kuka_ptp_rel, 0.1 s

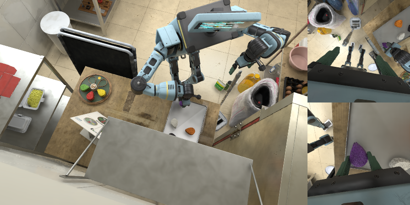R joints 113 59 -92 129 -97 86 -4, 397 -246 850, 0 0 -100, 96 -27 0, 49. L joints 147 14 -72 83 -63 116 -100, 430 40 1203, 0 0 -100, 0 -100 0, 110. Torso joints 374. Base. Camera 798 -651 2247, -32 14 -94, 37 93 1

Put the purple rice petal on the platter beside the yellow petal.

R: PTP_REL {A1 1.09, A2 3.69, A3 1.41, A4 1.65, A5 1.96, A6 1.32, A7 1.82}
R: GRIP(44.3)
